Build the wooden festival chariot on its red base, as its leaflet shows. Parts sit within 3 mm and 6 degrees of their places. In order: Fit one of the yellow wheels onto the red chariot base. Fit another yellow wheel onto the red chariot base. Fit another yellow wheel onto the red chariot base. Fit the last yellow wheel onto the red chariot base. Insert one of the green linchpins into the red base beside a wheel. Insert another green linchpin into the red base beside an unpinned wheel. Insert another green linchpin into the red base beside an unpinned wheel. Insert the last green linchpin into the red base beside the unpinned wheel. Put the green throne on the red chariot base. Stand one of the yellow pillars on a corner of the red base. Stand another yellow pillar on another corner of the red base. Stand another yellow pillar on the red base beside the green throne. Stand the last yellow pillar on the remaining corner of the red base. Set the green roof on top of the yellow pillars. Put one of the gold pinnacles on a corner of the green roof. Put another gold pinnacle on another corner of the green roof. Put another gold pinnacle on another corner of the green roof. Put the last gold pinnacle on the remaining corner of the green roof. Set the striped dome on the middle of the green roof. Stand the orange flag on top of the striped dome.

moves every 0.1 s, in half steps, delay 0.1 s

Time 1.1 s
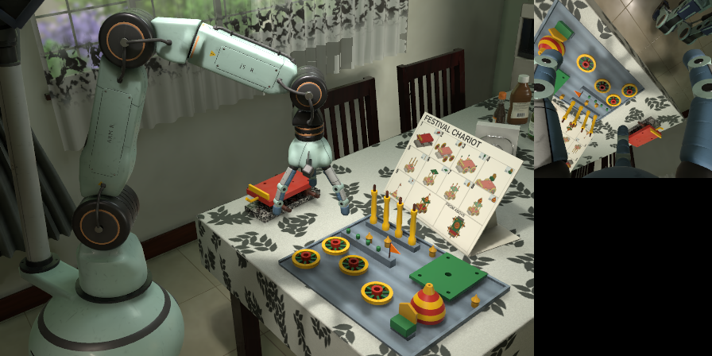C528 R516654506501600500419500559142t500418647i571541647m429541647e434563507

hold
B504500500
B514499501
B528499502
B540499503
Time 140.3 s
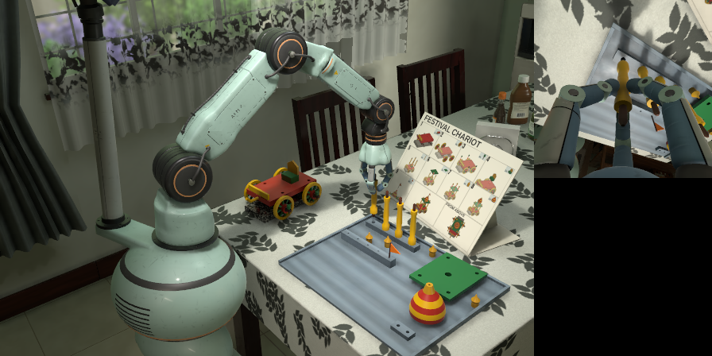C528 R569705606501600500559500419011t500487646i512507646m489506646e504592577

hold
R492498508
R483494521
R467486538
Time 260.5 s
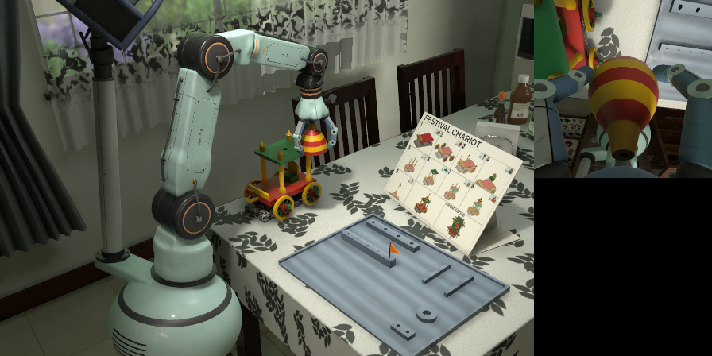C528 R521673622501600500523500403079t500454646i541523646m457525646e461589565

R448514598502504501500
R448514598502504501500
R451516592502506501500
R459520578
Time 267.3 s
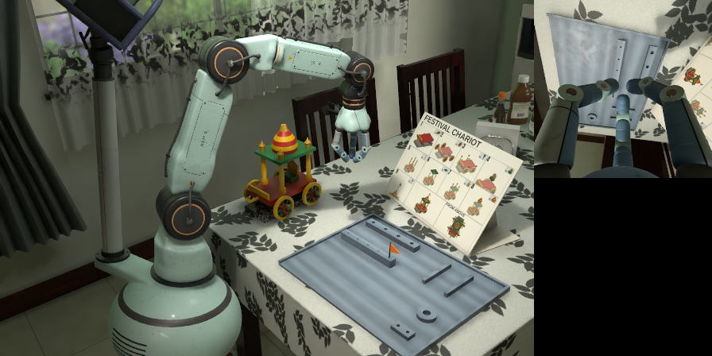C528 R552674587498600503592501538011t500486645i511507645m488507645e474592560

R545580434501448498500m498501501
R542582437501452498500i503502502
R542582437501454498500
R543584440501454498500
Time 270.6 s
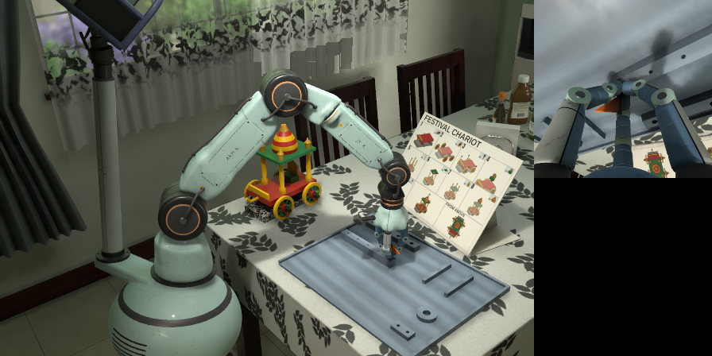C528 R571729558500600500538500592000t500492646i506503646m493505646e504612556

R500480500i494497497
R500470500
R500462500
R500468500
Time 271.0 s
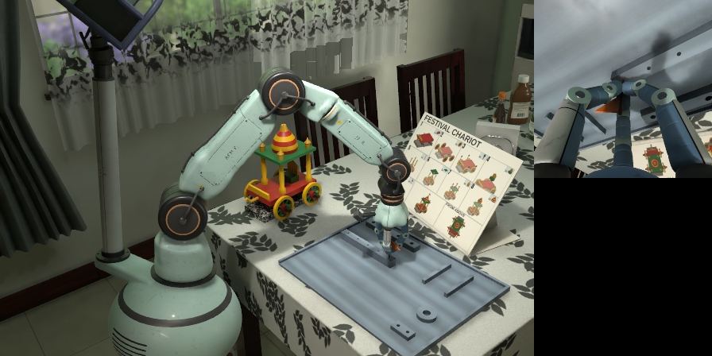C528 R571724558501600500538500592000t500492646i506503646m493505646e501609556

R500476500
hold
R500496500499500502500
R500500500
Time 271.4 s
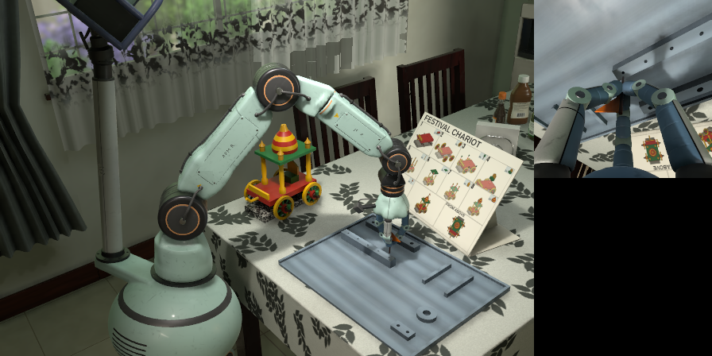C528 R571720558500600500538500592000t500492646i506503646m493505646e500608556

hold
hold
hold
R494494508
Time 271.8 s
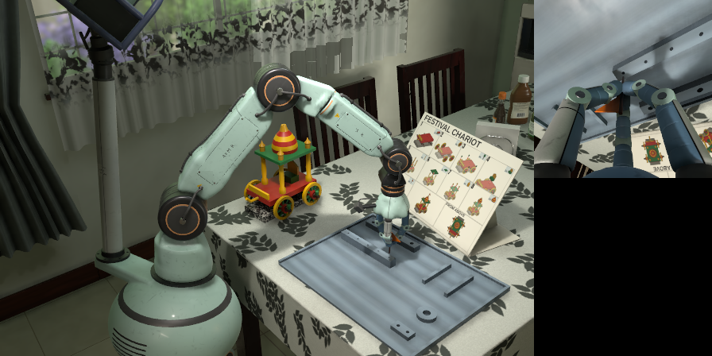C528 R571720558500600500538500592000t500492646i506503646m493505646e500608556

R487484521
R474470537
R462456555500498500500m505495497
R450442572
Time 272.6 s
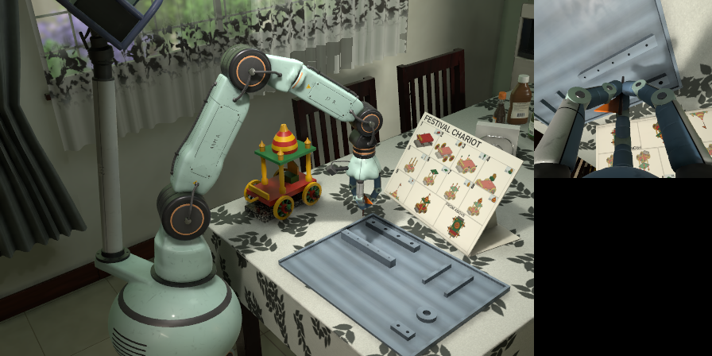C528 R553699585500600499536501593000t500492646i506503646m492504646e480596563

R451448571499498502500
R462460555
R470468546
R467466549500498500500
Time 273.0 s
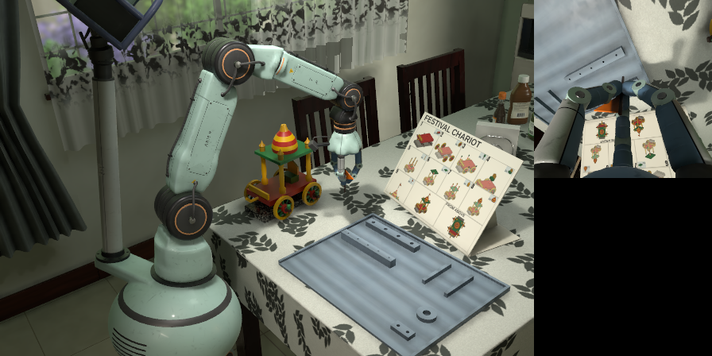C528 R544690598500600498536502593000t500492646i506503646m492504646e472593564

R461460557
R455456566501498503500t500505497i495497497m507496496
R454454568501498503500
R461460557500498500500
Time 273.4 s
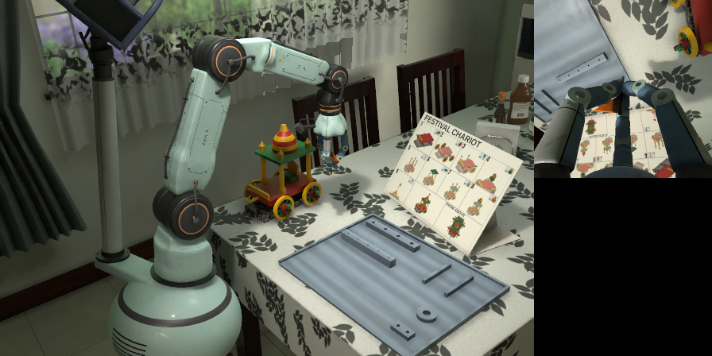C528 R534680612500600498534502594000t500492646i506503646m492504646e467591565

R468468545
R467468547
R461462557499498502500
R452456569
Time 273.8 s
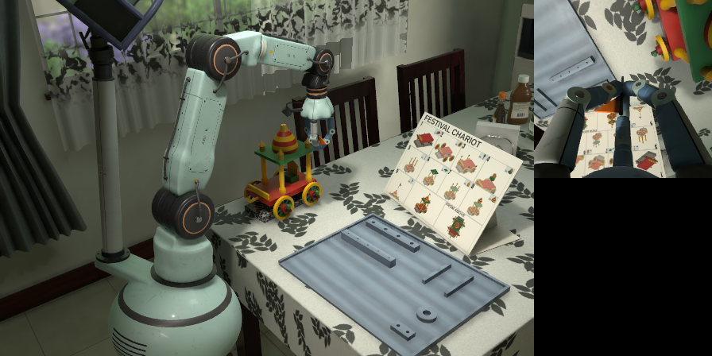C528 R526672623500600497533502594000t500492646i506503646m493504646e464591567

R448452578
R444450581502498501500
R444452583
R445454579499498502500
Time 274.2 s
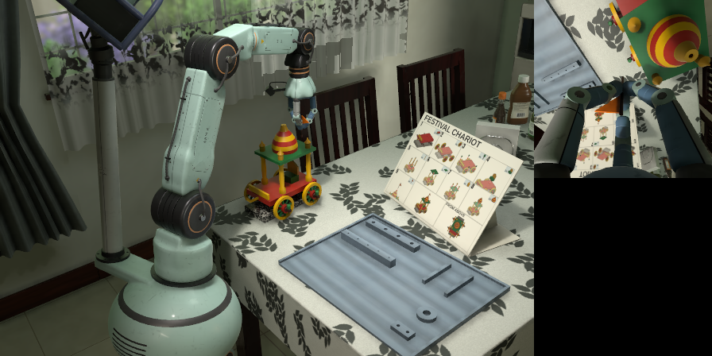C528 R514661640500600498532502595000t500492646i506503646m493504646e463592572

R450458572499498502500
R460472559500498500500
R471490542
R484508524
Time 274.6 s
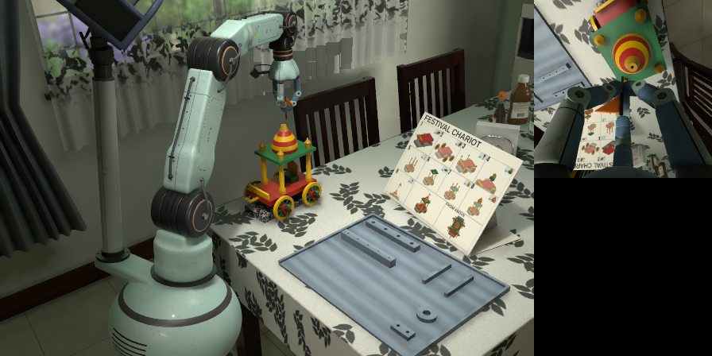C528 R505655653500600496531503595000t500492646i506503646m493504646e463596579

R494520508
R499516502
hold
hold
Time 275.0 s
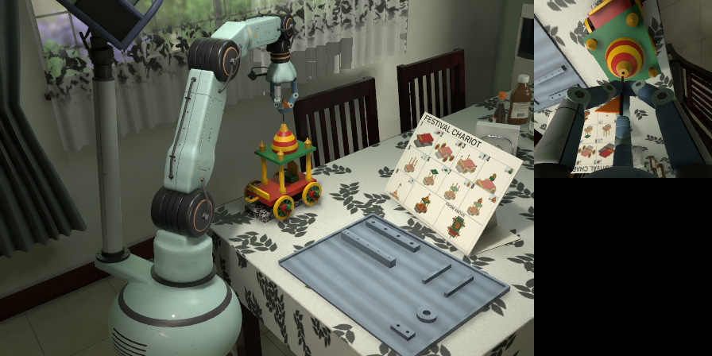C528 R504658654500600497531503595000t500492646i506503646m493504646e463596580

hold
R498504499503496499500
R496510498505492498500
R496514498505492498500
R498518499
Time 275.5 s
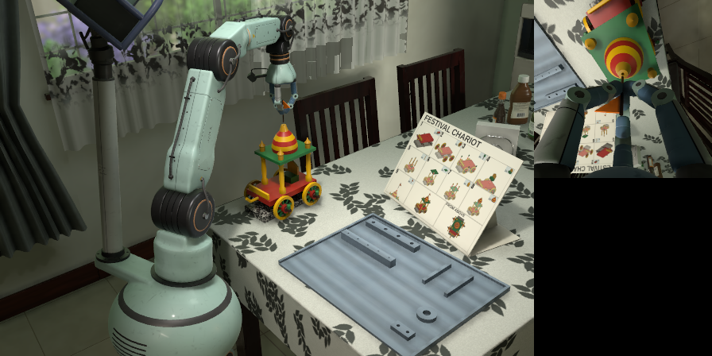C528 R503659654501600499527501596000t500492646i506503646m493504646e462595578

R500518500501498498500
R500518500
R500520500
R500518500i497499499
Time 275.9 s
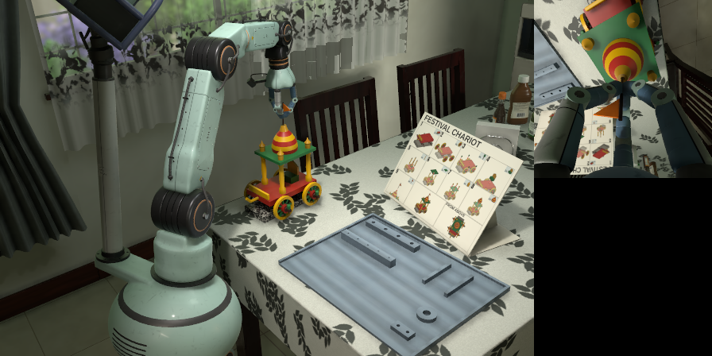C528 R503663654502600500526500597000t500492646i504502645m494506646e462595578

R500514500t500503499i496498498m505496497
R500508500
Rt500503501i499500501m502498501
Rm503498501
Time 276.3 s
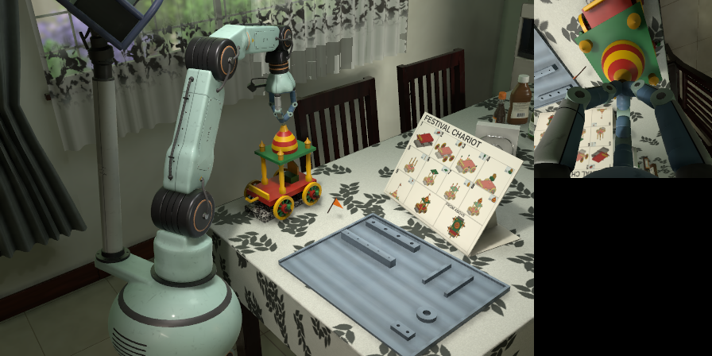C528 R503665654502600500526500597000t500491646i505502646m493504646e462595578

Rt500502500i499500500m501499500
R500500500t500506497i493496496m507496496
Ri493496496
hold
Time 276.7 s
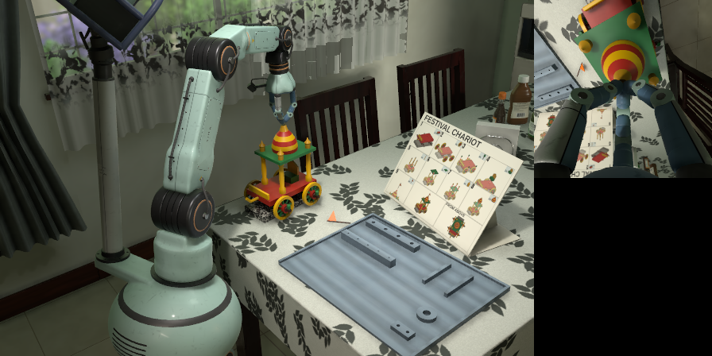C528 R503665654502600500526500597000t500492647i506503647m493504647e462595578

hold
R500494500
R500492500
hold
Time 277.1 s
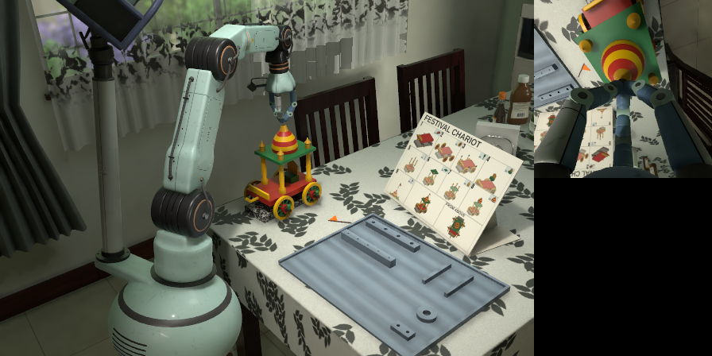C528 R503664654502600500526500597000t500492647i506503647m493504647e462595578

Ri494496497m506496497
Rt500505498
Rt500497501i501500501m499500500
Rt500477506i520511506m480511506
Rt500453506i545526506m455525505
Rt500437500i558533500m444532500
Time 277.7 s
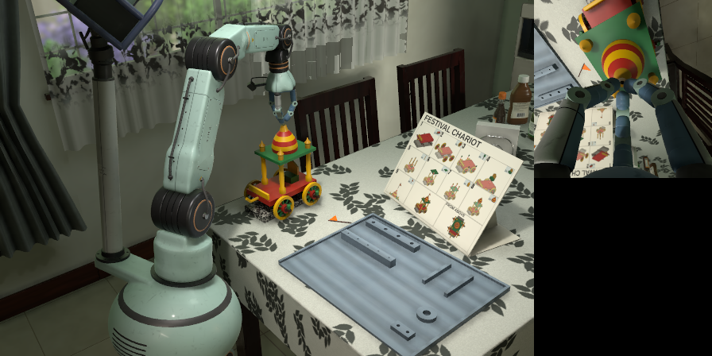C528 R503664654502600500526500597036t500472653i521512653m477513653e462595578

Rt500446494i546527496m453527495
Rt500469493i527516494m470517493
Ri514508495m486508495
Rt500496498i507504496
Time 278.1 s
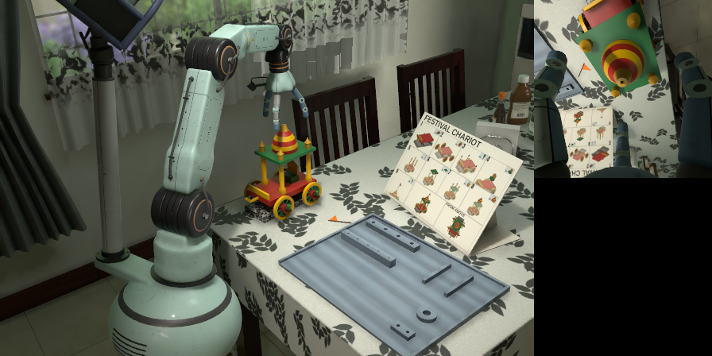C528 R503664654502600500526500597142t500420648i567539649m430539648e462595578

hold
Rt500503500i498499499m504499500
Rt500515500i490495500m510495500
Rt500512500i490494500
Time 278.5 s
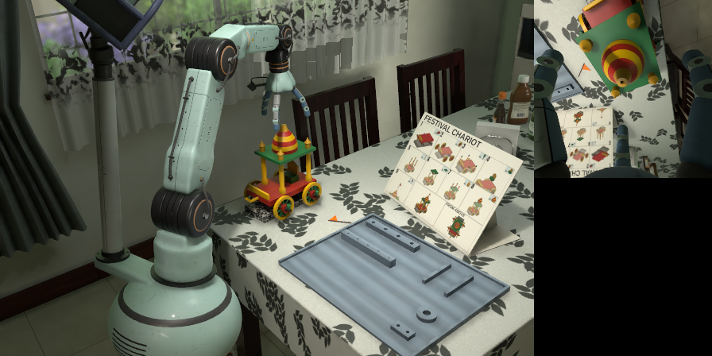C528 R503664654502600500526500597138t500423647i567538647m433539648e462595578

Rt500510499i491495499m508495499
Rt500505499i491495499m508495499
Rt500505500i491495500m509495500
Rt500505500i490494500m510495500
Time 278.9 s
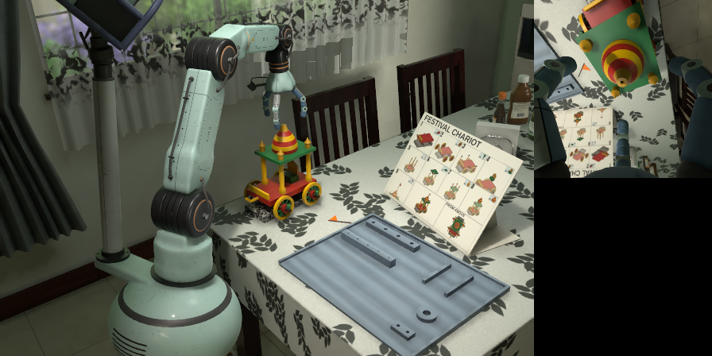C528 R503664654502600500526500597112t500435647i555532646m444532647e462595578

Rt500506500i489494500m510494500
Rt500507500i490494500m510494500
Rt500508500i490494500m510494500
Rt500508500i490494496m510494498
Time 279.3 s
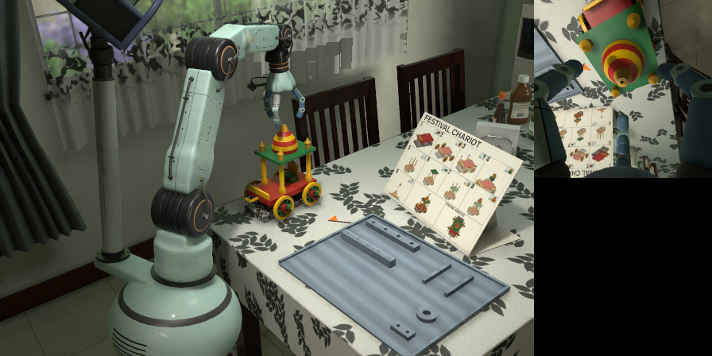C528 R503664654502600500526500597089t500443647i543525647m456525647e462595578

Rt500508500i490494493m510494494
Rt500508500i489494488m510494490
Rt500508500i489494489m511494488
Rt500512494i490494493m510494491
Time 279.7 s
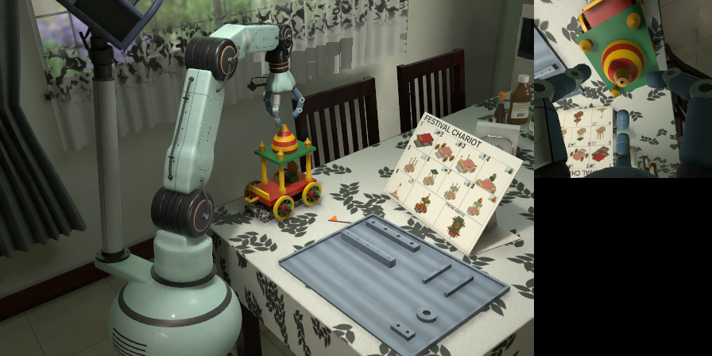C528 R503664654502600500526500597062t500452647i529517636m469518638e462595578

Rt500512490i491495497m510494495
Rt500512488i490494499m509495498
Rt500512490i495497499m510495499
Rt500509495i495497500m505497500
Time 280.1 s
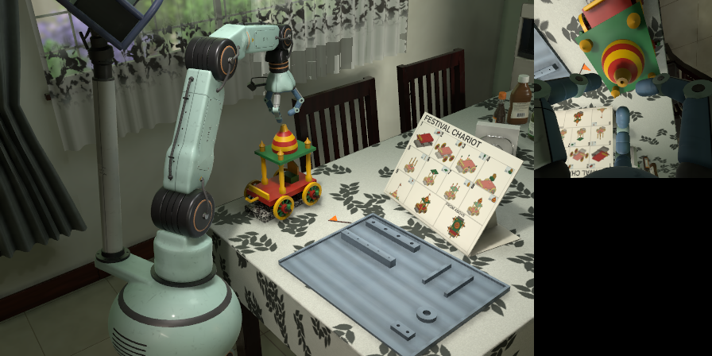C528 R503664654502600500526500597035t500468635i519511633m480511633e462595578

Rt500507498i497498500m504498500
Rt500505500
Rt500505500
Rt500508500m501499500
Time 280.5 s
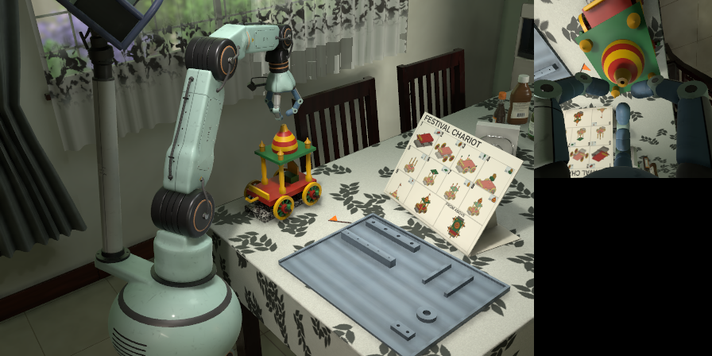C528 R503664654502600500526500597025t500476633i516509633m484510633e462595578

Rt500503498i497498498m503498498
Rt500503500i499500500m500499500
Rt500501499i498499499m502499499
Rt500502501i501501501m499501501
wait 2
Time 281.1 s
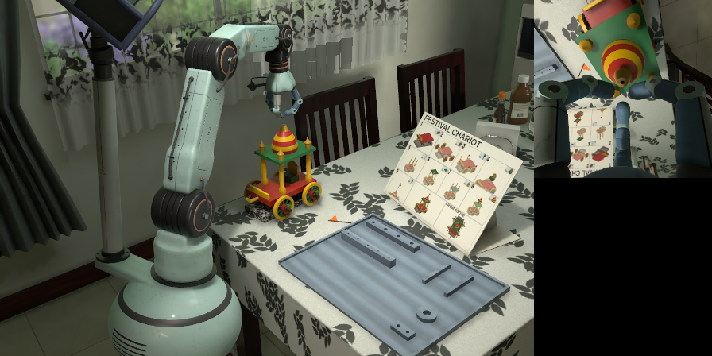C528 R503664654502600500526500597019t500482633i515509632m485509632e462595578

hold
R510504496
R525510493
R547518485
R565526480500502500500
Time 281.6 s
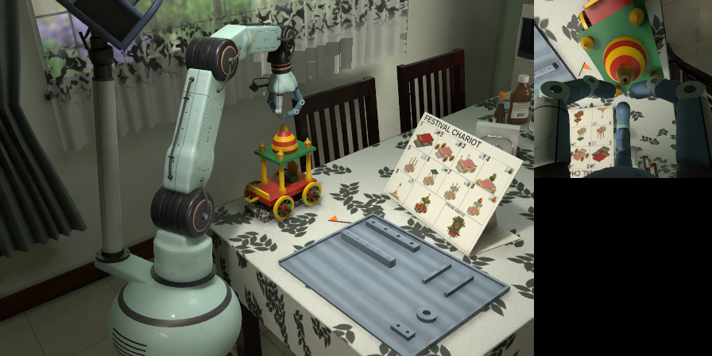C528 R507666653502600500526500597020t500482633i515509633m485509633e464595579

R574538474
R573546472500502500500
R558546476
R538538481500500500500
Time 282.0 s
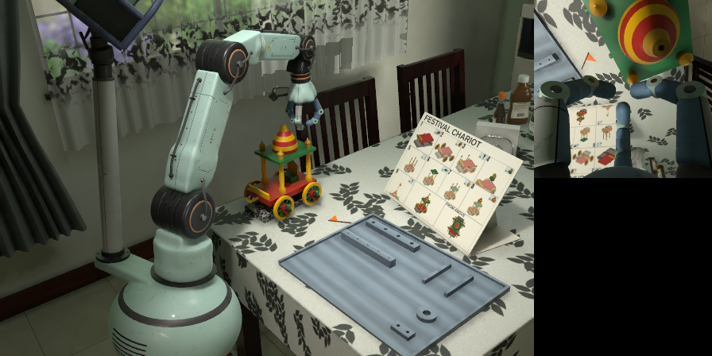C528 R523675647501600500527500596020t500482633i515509633m485509633e470599580

R532540481500500500500
R533546477
R533550473500502500500
R530548469
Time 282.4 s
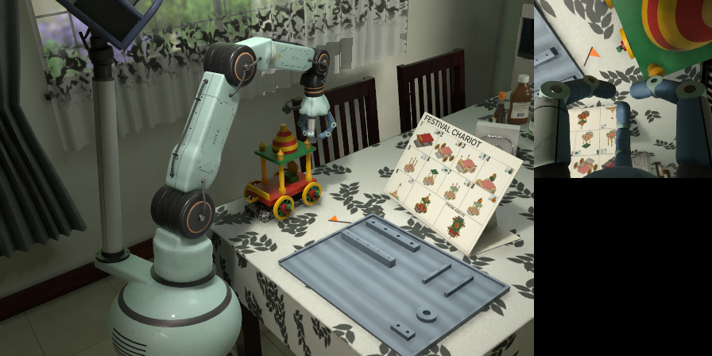C528 R530684643501600500527500596020t500482633i515509633m485509633e474601581

R525542471
R520540474
R522552468
R526568459500502500500
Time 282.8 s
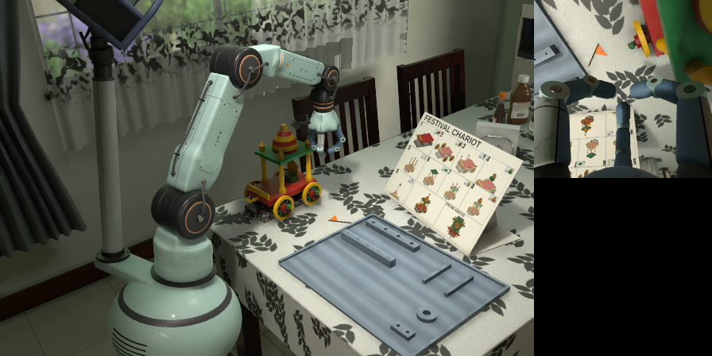C528 R536694637501600500528500596020t500482633i515509633m485509633e478602580

R526582454
R526586454
R524590454500500500500
R523590455
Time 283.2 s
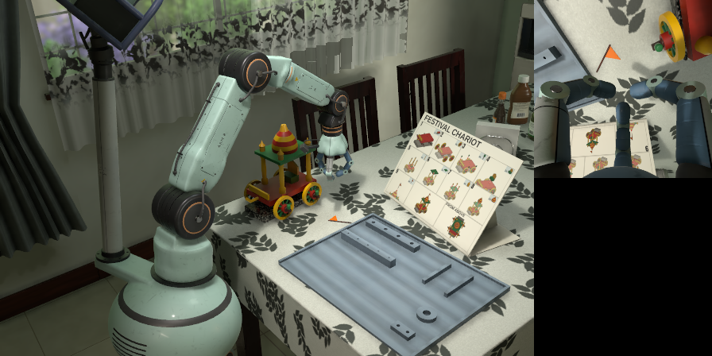C528 R542712627500600500529500596020t500482633i515509633m485509633e484606581

R518584462500502500500
R512574470
R508554482500500500500
R502534494
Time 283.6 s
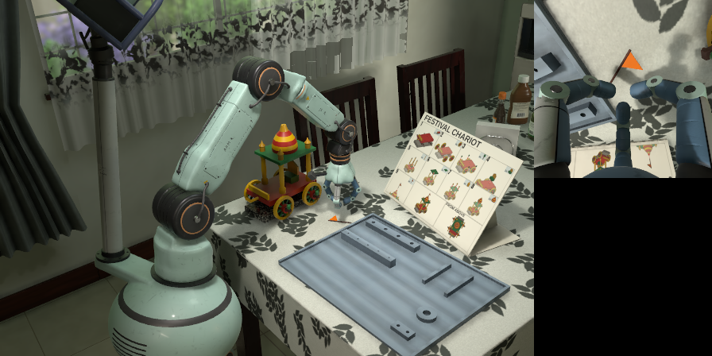C528 R545730619500600500530500595020t500482633i515509633m485509633e491612582

R500516500
hold
hold
R501508498
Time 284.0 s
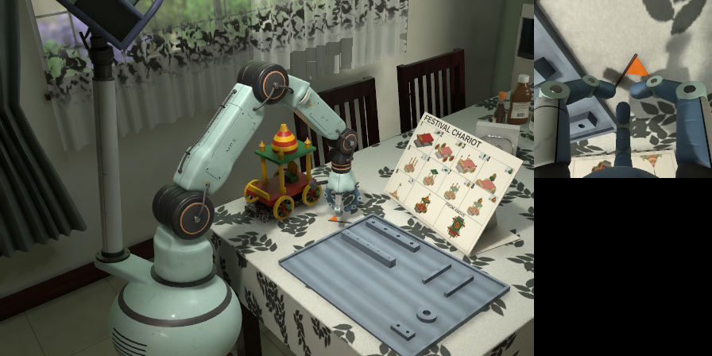C528 R545733619500600500529500596020t500482633i515509633m485509633e492613583

R502518496
R502524496
R501524498
R500524500
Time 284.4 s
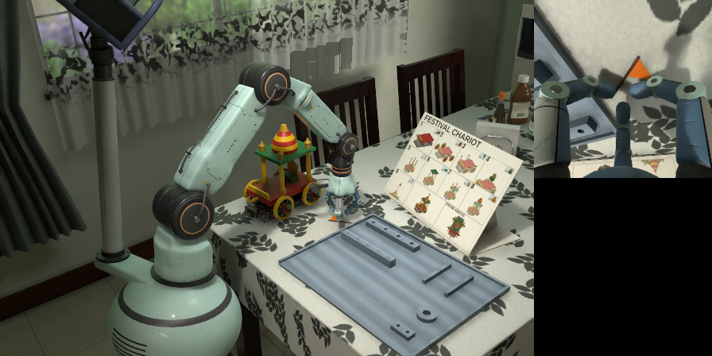C528 R546737618500600500529500596020t500482633i515509633m485509633e494615584

R500522500
R500518500
R500512500
R500508500
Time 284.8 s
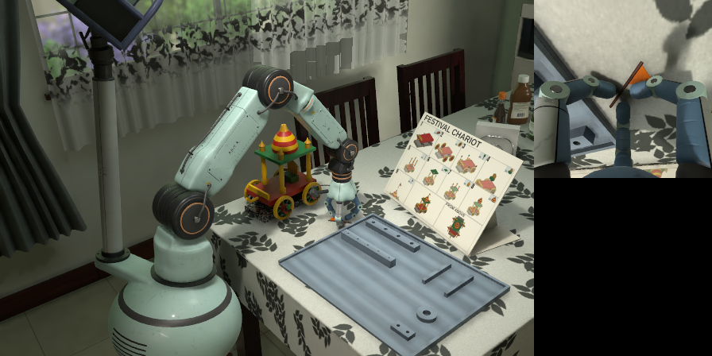C528 R546741618500600500529500596020t500482633i515509633m485509633e495617585

hold
hold
Rt500505500i496498501m504497500
hold
Rt500505500m504497500
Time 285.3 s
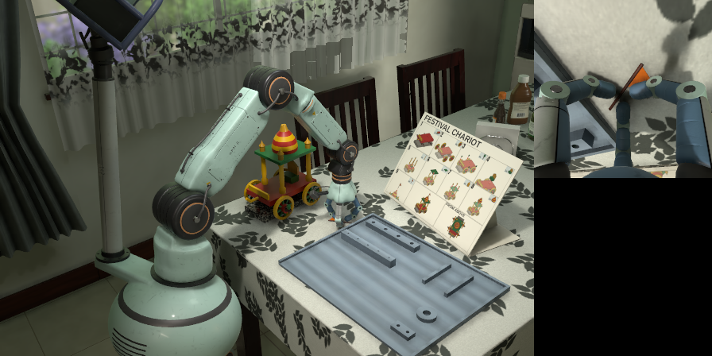C528 R546742618500600500529500596016t500484633i513508632m486508633e495618585

Rt500505500i496498501m505497500
Rt500504500i496498501m505498500
Rt500505500i496498501m505498500
Rt500500499i496497501m505497500
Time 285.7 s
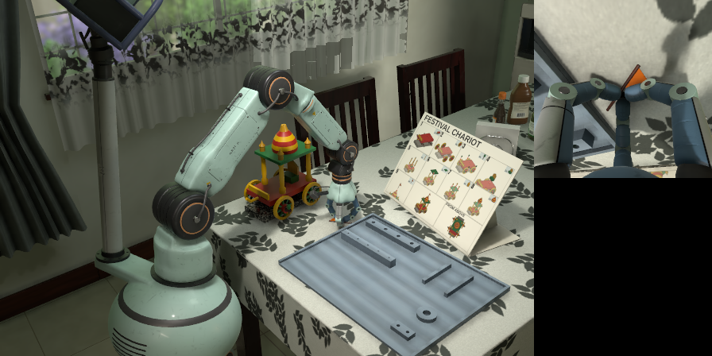C528 R546742618500600500529500596004t500489633i508505632m491505633e495618585

Rt500499499i496497500m505497499
Rt500503498i499499499m502498498
Rt500506497i497498497m504498496
hold
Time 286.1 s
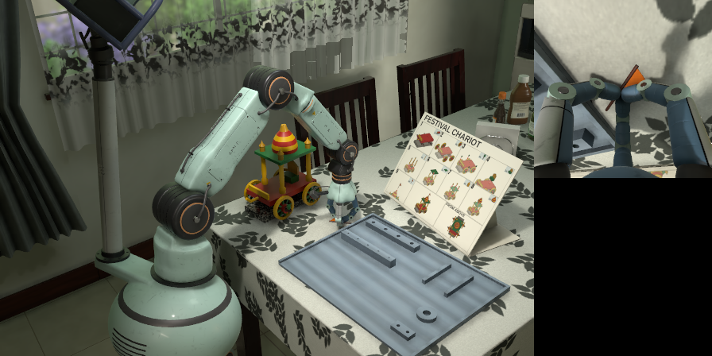C528 R546742618500600500529500596002t500489634i506504632m493504633e495618585

hold
R500500500m504497496
R500494500
R500486500
R500482500
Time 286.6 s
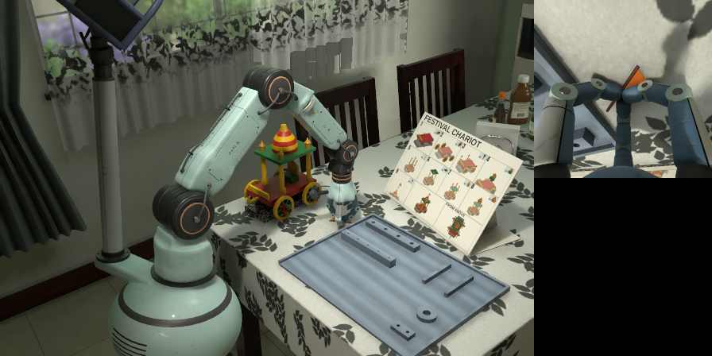C528 R546740618500600500529500596001t500489634i506504632m494505633e495617585

R500480500
R500482500
R500482500
R500482500
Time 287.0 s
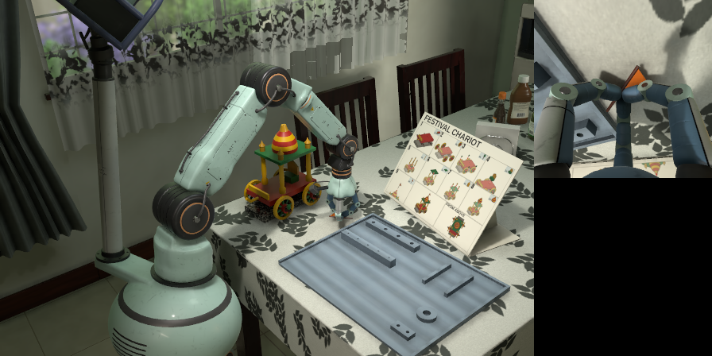C528 R546736618500600500529500596001t500489634i506504632m494505633e493614583

R500482500
hold
hold
R502500501
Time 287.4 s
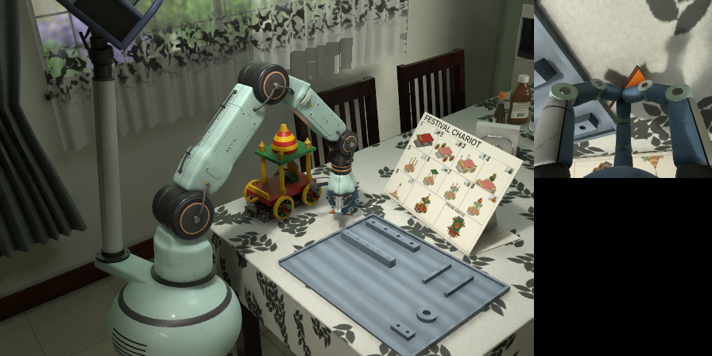C528 R546734618500600500529500596001t500489634i506504632m494505633e492613583

hold
R500498500
R500492500
R500482500
